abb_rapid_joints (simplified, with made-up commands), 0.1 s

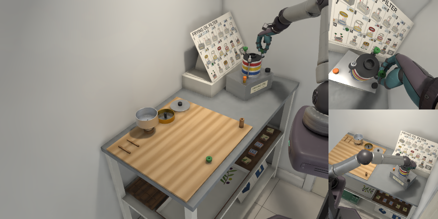R joints 80 52 18 65 8 33 -38, 355 -613 1110, -1 1 -100, 76 -64 -1, 18, tips 15 30 124, 23 63 125, 6 64 125, -10 40 63, -21 39 57. Torso joints 835. Base. Camera 198 854 1769, 39 -71 -59, -90 -42 -8
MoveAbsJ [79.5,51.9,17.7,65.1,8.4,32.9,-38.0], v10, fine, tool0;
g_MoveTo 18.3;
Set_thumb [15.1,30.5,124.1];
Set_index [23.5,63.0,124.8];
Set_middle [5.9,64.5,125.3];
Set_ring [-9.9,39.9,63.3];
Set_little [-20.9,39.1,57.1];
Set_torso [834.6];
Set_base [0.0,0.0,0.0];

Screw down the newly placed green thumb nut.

MoveAbsJ [60.3,47.9,-8.2,70.7,7.3,25.4,-0.7], v1500, fine, tool0;
g_MoveTo 3.3;
Set_thumb [15.5,43.7,119.4];
Set_index [22.6,56.9,123.3];
Set_middle [6.1,55.8,122.2];
Set_ring [-9.9,39.9,60.3];
Set_little [-20.3,40.1,55.3];
